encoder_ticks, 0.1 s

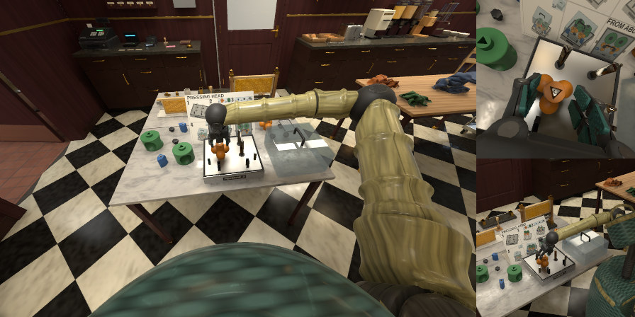R joints 98 30 79 113 67 77 84, 739 27 181, 45 4 -89, 7 -100 -1, 62. Torso joints 629. Base. Camera 130 -8 697, 68 -7 -73, -10 -100 0
3168,2385,2951,3333,2815,2921,2999,62,629,0,0,2048

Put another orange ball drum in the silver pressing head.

3184,2409,2970,3315,2845,2929,2958,89,630,0,0,2048
